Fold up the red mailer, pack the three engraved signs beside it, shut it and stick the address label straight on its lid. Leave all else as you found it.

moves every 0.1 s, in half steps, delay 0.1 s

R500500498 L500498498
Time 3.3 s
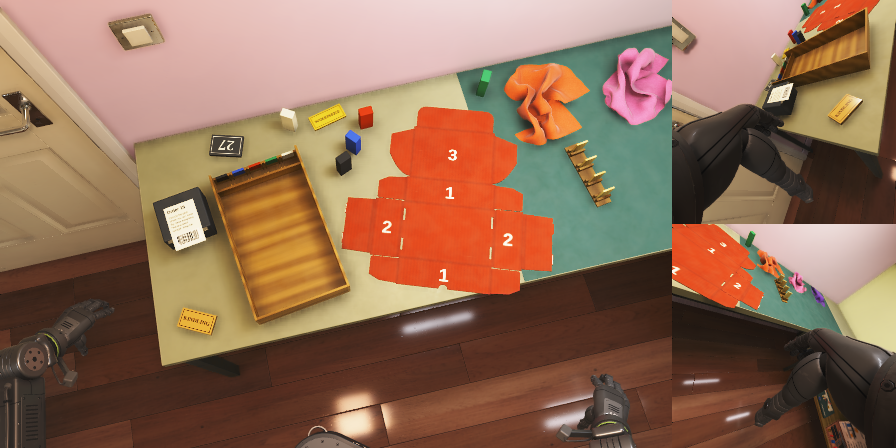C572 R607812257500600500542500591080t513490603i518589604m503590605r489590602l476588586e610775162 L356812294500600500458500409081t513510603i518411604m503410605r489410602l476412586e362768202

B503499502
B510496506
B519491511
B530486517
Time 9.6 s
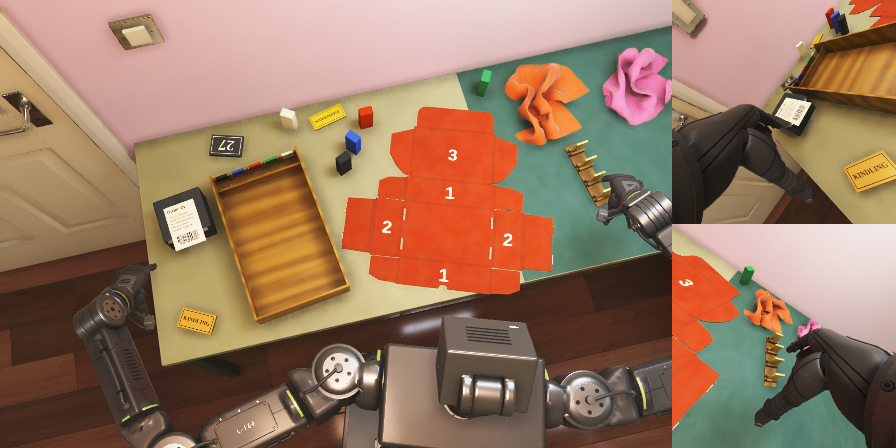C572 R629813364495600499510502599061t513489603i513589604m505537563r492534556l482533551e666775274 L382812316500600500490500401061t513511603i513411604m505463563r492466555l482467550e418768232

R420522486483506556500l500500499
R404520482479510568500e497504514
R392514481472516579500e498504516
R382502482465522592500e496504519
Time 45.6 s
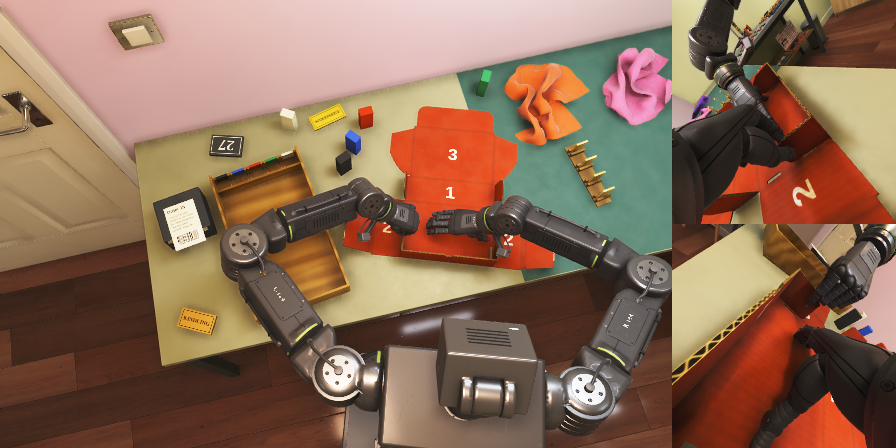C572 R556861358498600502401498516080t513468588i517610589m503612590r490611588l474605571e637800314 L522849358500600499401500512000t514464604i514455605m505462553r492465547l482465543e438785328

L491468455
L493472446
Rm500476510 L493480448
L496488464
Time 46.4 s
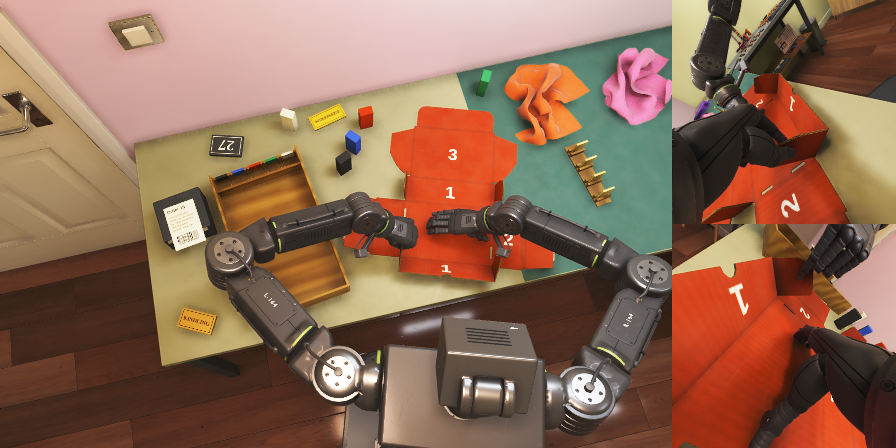C572 R556861358498600502401498516080t513468588i517610589m504612590r490611588l474605571e637800313 L520843347500600500401500512000t513464604i514455605m505462553r492465547l482465543e432781323

Rt499507506 Lt502476488i505523488r499499500
Lt500489496i502510496r500499500
L500498500t500501500i500499500r500501500
Lr500501500
Rm500474510 Lt500502500i499499500
Lt500502500i499499500
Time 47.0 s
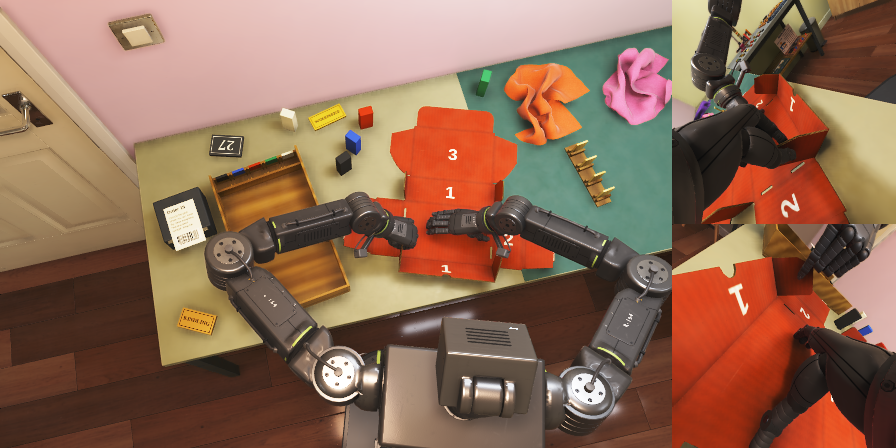C572 R556861358498600502401498516080t513468588i517610589m504612590r490611588l474605571e637800314 L520843347500600500401500512000t513467605i514453605m505462553r492465547l482465543e432781323

Lt500504500i499496500m500500501
Lt500511500i499490500m500499503r500501502l500502502
Lt500514500i499487500m500501506r500501505l500502504
Lm500501503r500501504l500501503
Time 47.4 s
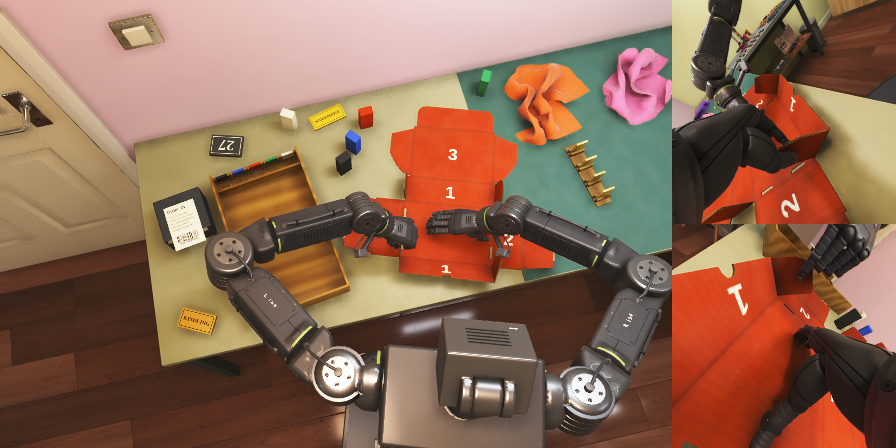C572 R556861358498600502401498516080t513468588i517610589m504612590r490611588l474605571e637800314 L520843347500600500401500512007t513474605i513446606m505462555r492466549l482466544e432781323

Li500495500m500502504l500500502
Lm500501503r500500502l500500501
Lm500500504l500500501
Lr500500502l500500501
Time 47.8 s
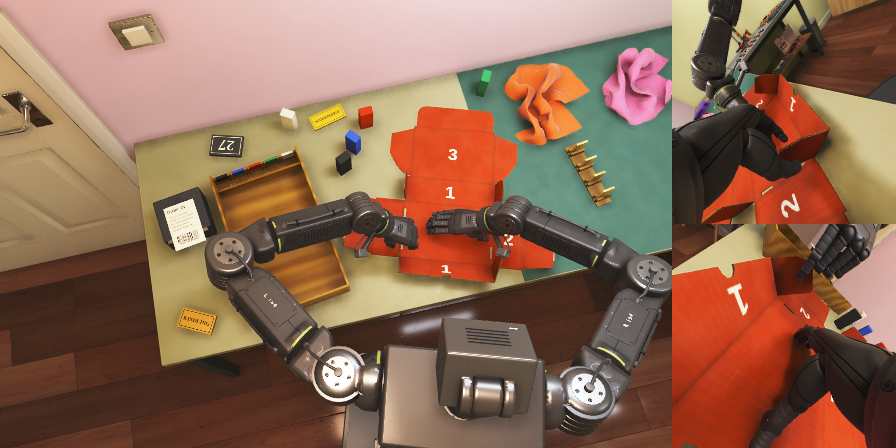C572 R556861358498600502401498516080t513468588i517610589m503612590r490611588l474605571e637800314 L520843347500600500401500512018t513482605i513439606m506464560r492466553l482467547e432781323

Lr500500502l501500501
Rt499508506m499473510 Ll501500501
Lr500500502l500500501
L500492500r500500501l500500501
L500482502l500500502
L501454512e498476500
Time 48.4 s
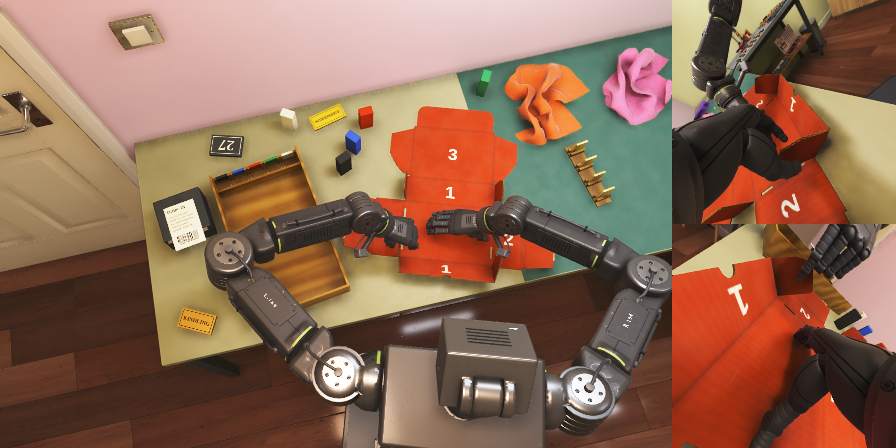C572 R556861358498600502401498516080t512468588i517610589m503612590r490611588l474605571e637800313 L520842347500600500401500512019t513482605i513439606m506463562r492466555l482467549e432781323

L505428528e503464506
L508428560
Rt500508506 L511450591
Rm500473509 L512478617
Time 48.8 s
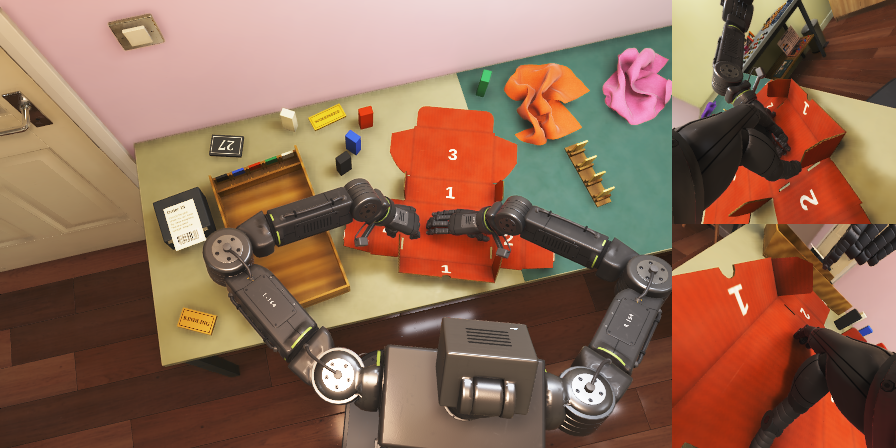C572 R556861358498600502401498516080t512468588i517610589m503612590r490611588l474605571e637800313 L521832352500600500401500512019t513482605i513439606m506463562r492466555l482467550e433777324

L513492629
L513504633e571512551
L515512631502500500500e579516550
L515532625e585522548
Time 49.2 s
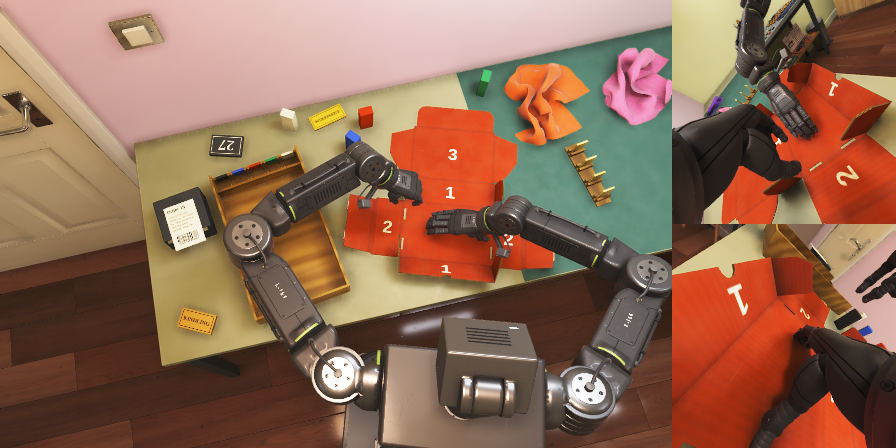C572 R556861358498600502401498516080t513468588i517610589m503611590r490611588l474605571e637800313 L522831373500600499401500512019t513482605i513439606m506463562r492466555l482467550e442778331

L514550617e593532547
L511548585
L507532550
Rm500473510
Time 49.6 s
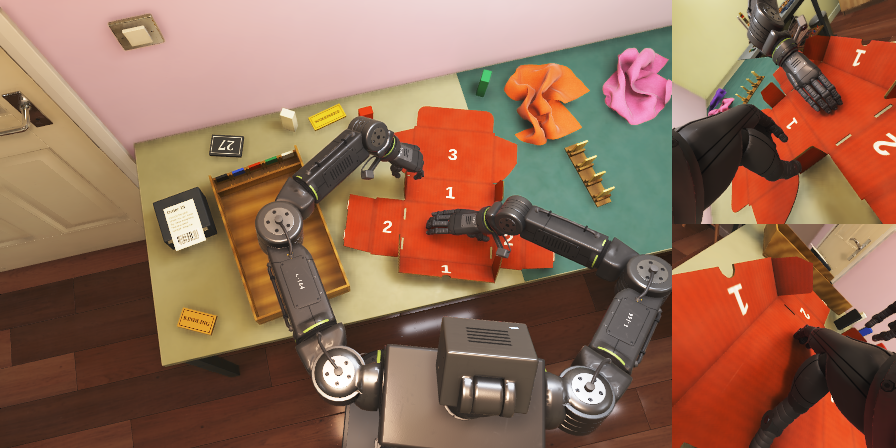C572 R556861358498600502401498516080t513468588i517610589m503611590r490611588l474605571e637800313 L525837390500600499401501512019t513482605i513439606m506463562r492466555l482467550e456782339

Rt499508507
hold
hold
hold
hold
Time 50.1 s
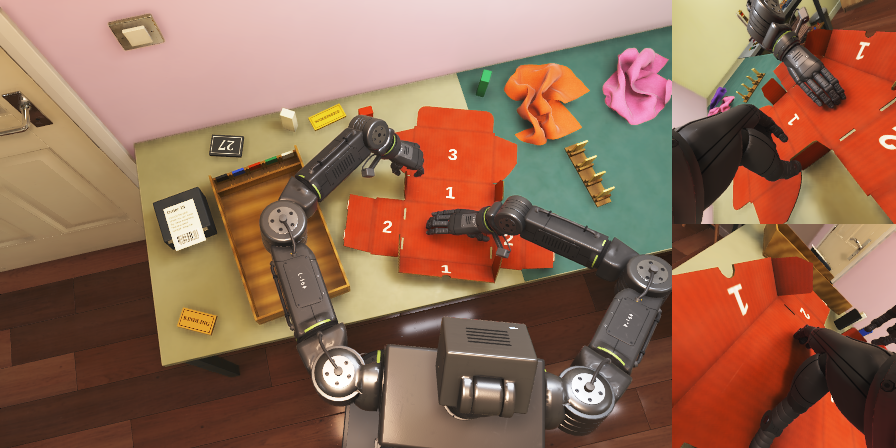C572 R556861358498600502401498516080t513468588i517610589m503611590r490611588l474605571e637800313 L525838391500600500401500512019t513482605i513439606m506463562r492466555l482467550e458783339

L502502502
Rt500509507
hold
L500502502
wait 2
Rt499509507
L500506500t500495500i500505500
L498522502t500494500i500506500
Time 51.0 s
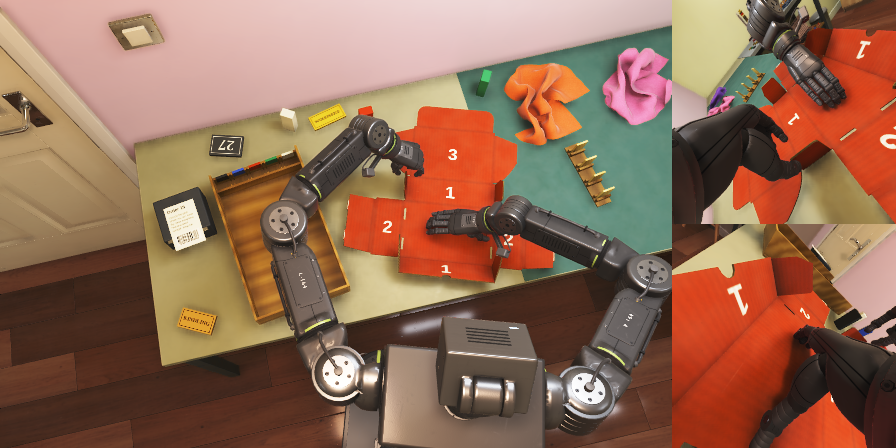C572 R556861358498600502401498516080t513468588i517610589m503611590r490611588l474605571e637800313 L525838392500600500401500512019t513482605i513439606m506463562r492466555l482467550e458783339

L498536502t500494500i500506500
L498546504t500495500i500506500
L498542502t500496500i501506500
L498530502t500495500i501506500
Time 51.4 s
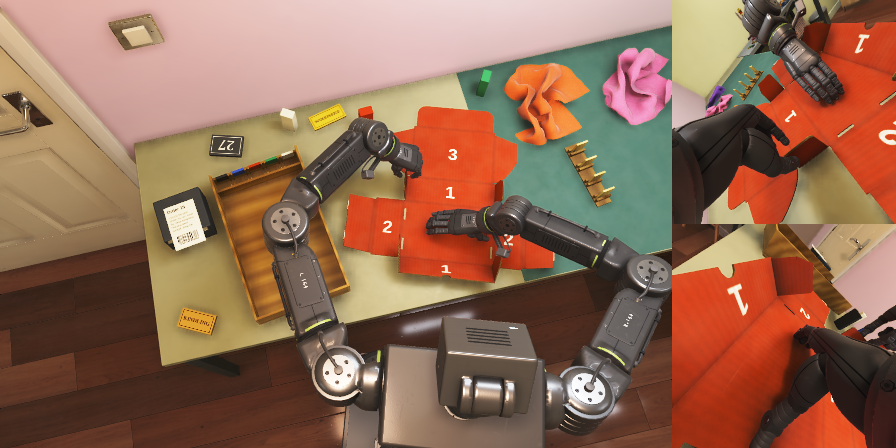C572 R556861358498600502401498516080t513468588i517610589m503611590r490611588l474605571e637800313 L525843392500600500401500512009t513476605i513446606m506463562r492466555l482467550e459786339

Lt500495500i501506500
Lt500495500i501506500
Lt500495500i501506500
Lt499495500i500505499
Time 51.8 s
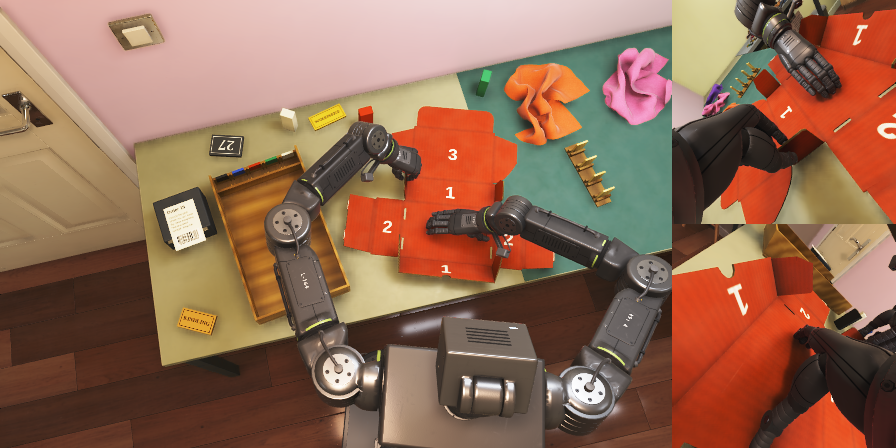C572 R556861358498600502401498516080t513468588i517610589m503611590r490611588l474605571e637800313 L524846392500600500401500512000t513470605i514453606m506463562r492466555l482467550e460788339

Lt500494499i500503499
Rm501473509 Lt501490496i501510496r500500499l500500499
Lt503479490i504519491m500500498r500500498l500500498
Rt500510507 Lt504470483i506528483m500500497r500500497
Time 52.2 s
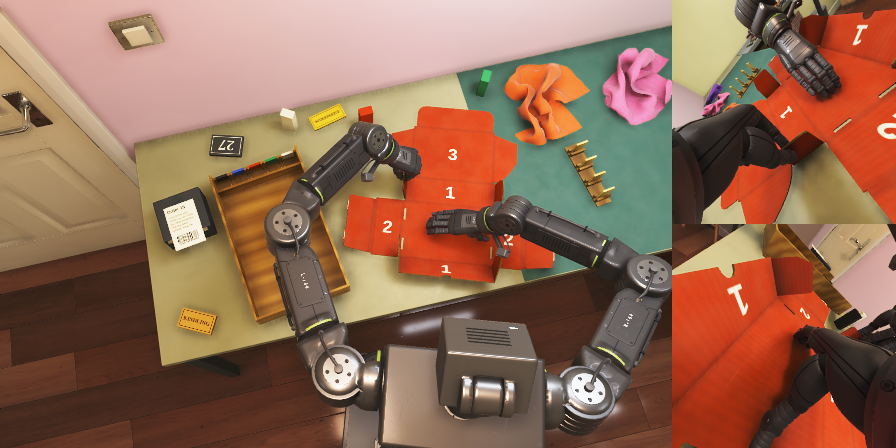C572 R556861358498600502401498516080t513468588i517610589m503611590r490611588l474605571e637800313 L524846392500600500401500512000t513468605i514457605m506463562r492466555l482467550e460788339

Li506526484l501500498
Lt504471485i506527484m500500497r500500498l501499498
Lr500500498
Lm500500497r500500498l500500498
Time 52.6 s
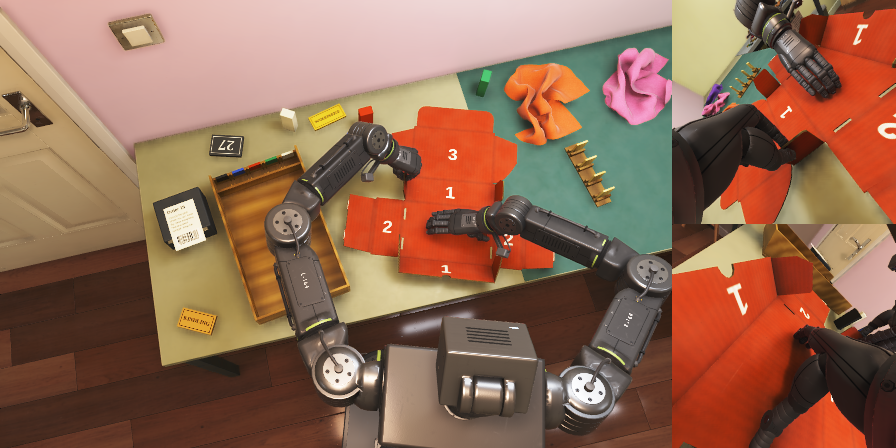C572 R556861358498600502401498516080t513468588i517610589m504611590r490611588l474605571e637800313 L524846392500600500401500512000t513467604i514458605m506463558r492466552l483466547e460788339

Rt499510508m500473510
Lm500500497r500500498l500500498
hold
hold
Lm500499498r500499498l500499498
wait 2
L503494492504502500500
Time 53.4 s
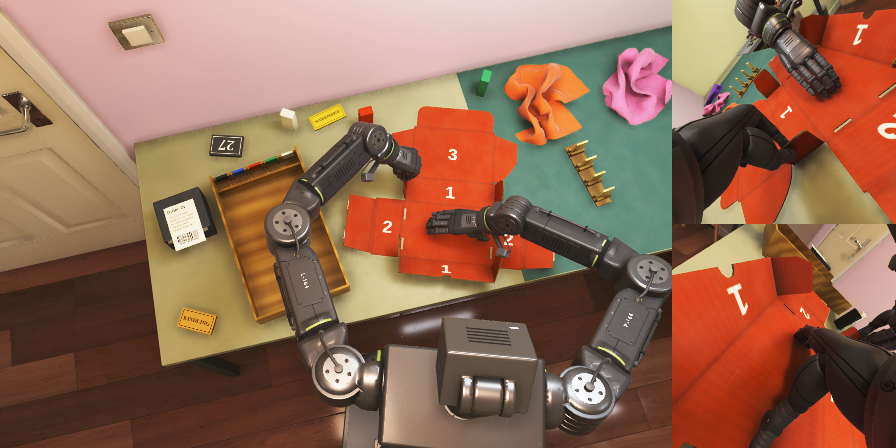C572 R556861358498600502401498516080t513468588i517610589m504611590r490611588l474605571e637800313 L524846392500600500401500512000t513467604i514457605m506462553r492466548l482465543e460788339

L508488483508502499500r499499499
L507484469514500499500
L504482457518500498500
L499486448520500498500
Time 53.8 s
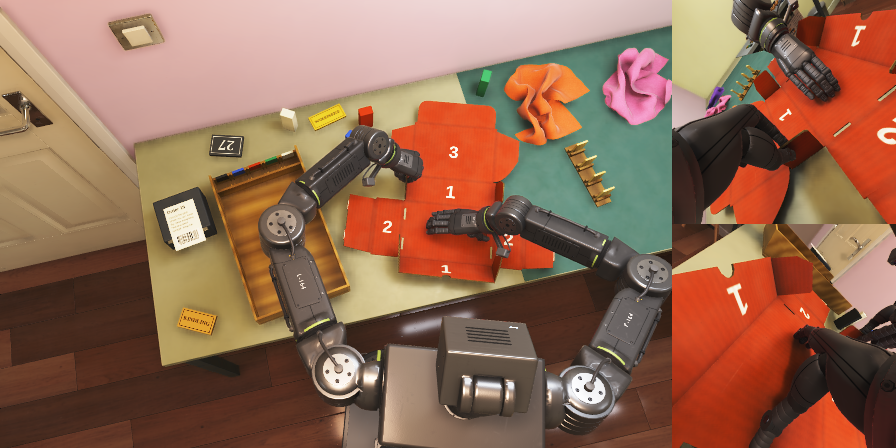C572 R556861358498600502401498516080t513468588i517610589m504611590r490611588l474605571e637800313 L525845390501600505401500512000t512467604i514457605m506462553r491465547l482465543e457787338

L496490442522500498500e441478472
Rm499473509 L496498440522500498500e445478471
L496504438520502496500
L496514440520502496500
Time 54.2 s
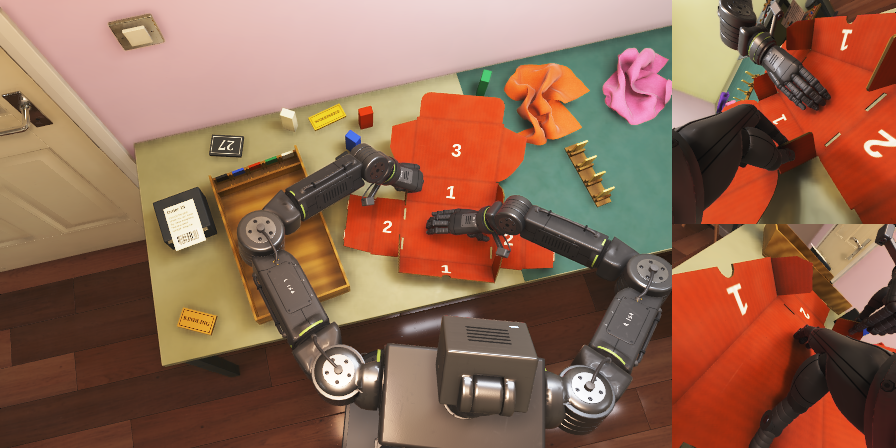C572 R556861358498600502401498516080t513468588i517610589m504611590r490611588l474605571e637800313 L525843382502598518401500512000t512466604i514457605m506462553r491465547l482465543e447783334

Rt499511508 L494522442520502496500
L495530446522500498500
L495536450520500498500
L498542456516500498500
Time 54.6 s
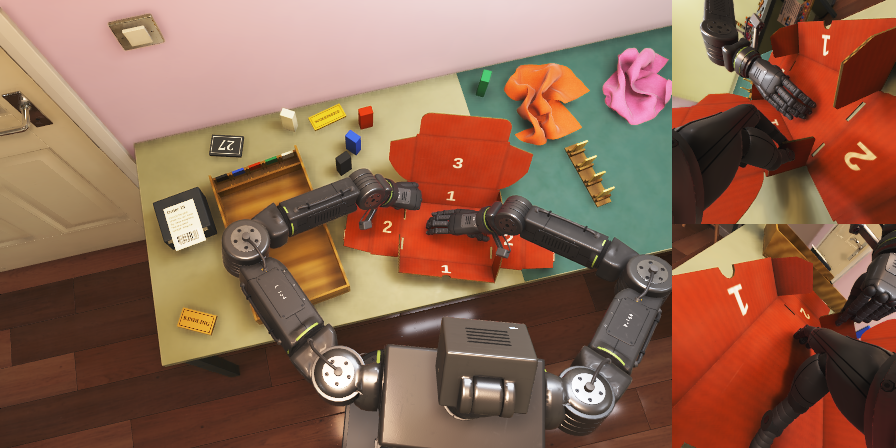C572 R556861358498600502401498516080t512468588i517610589m503611590r490611588l474605571e637800313 L524845373504595531401500512000t511466604i514457605m506462553r491465547l482465543e440782329

L498546464510502499500
L498540476
L499532488502502500500
hold
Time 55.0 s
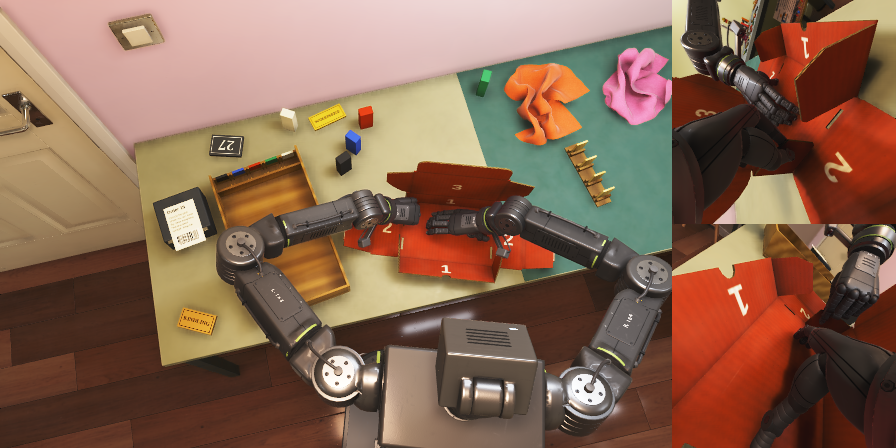C572 R556861358498600502401498516080t512468588i517610589m503611590r490611588l474605571e637800313 L523850368505593538401500513000t511466604i514457605m506462553r491465547l482465543e437784326

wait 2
Rt500511508
L500520498496500502500
Rt501511508m501474509
hold
Rm501474510
R506504497 L500518498t509464476i509537472r500499500
R506464497 Lt510462473i510538469
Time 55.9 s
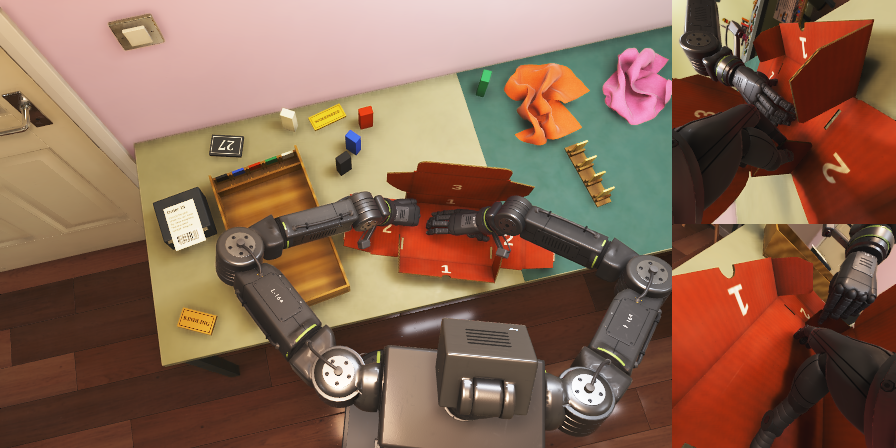C572 R556861358498600502401498516080t512468588i517610589m503611590r490611588l474605571e637800314 L523851368505592538401501512000t510466604i514457605m506462553r491465547l482465543e436784326

R506424497t501511508
R508390497t501506504m501481505 Li510539468
R519376488500504502500t500494496m500510497e533438489
R540380478501508512500t500491493m500519494e555446462
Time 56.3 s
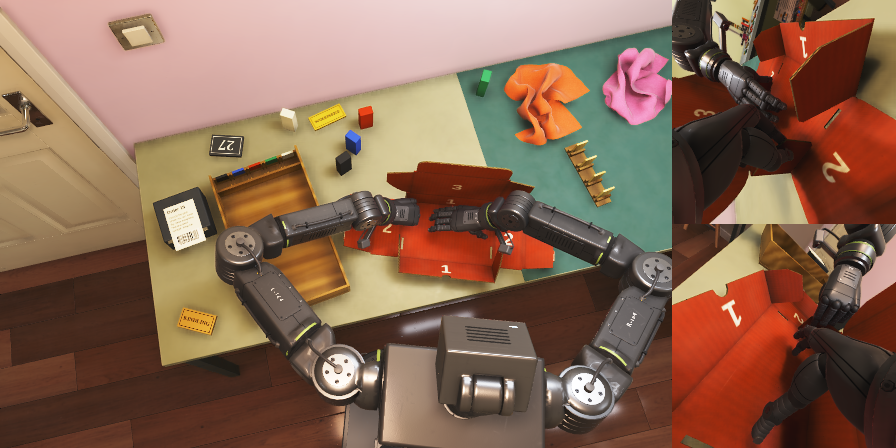C572 R556852358500600500401500516080t513479596i517610589m504586600r490611588l474605571e639796314 L523851368505592538401501512000t510465603i514457605m506462553r491464547l482465543e436784326

R563394464504514522500t499491494m500519493e581458426
R582408454505516528500m500512494e589474401
R576430456505516526500e575482404
R551458471m500503498e546490435
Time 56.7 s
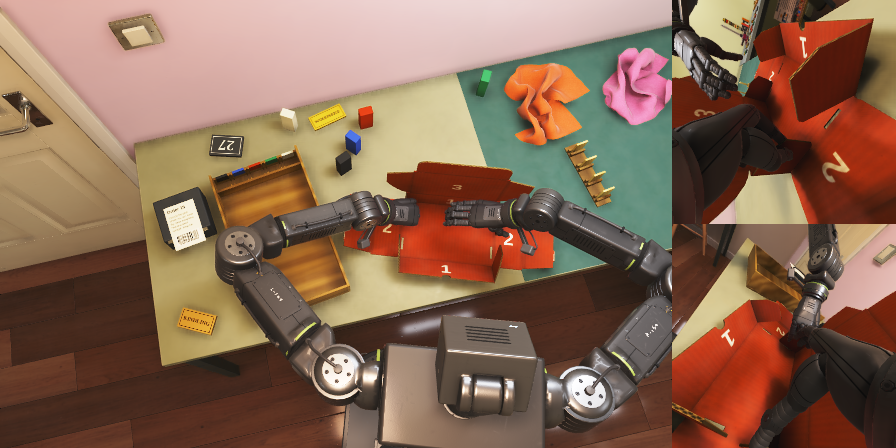C572 R564834353491600503403490522080t512469590i517610589m504607593r490611588l474605571e650788304 L523851368505592538401501512000t510465603i514456605m506462553r491464547l482465543e436784326

Re521492470
hold
hold
hold
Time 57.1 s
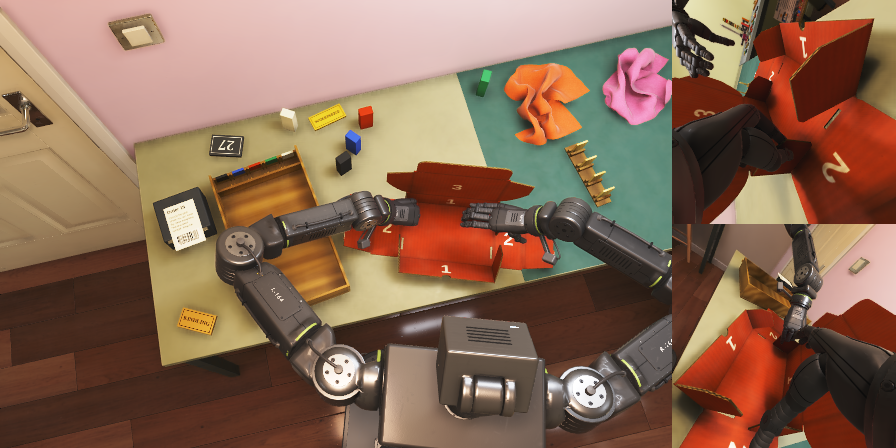C572 R570828350484599505405483526080t512469589i517610589m504610591r490611588l474605571e656786296 L523851368505592538401501512000t510465603i514457605m506462553r491464547l482465543e436784326

Rt501500500
Rt515508505i501502499m500502500
Rt541534508i502503498m500505501r499502499l499501499
Rt554563497i504506496m500513498r498503499l497500500
Rt539584478i504508494m500516495r497508496l495499501
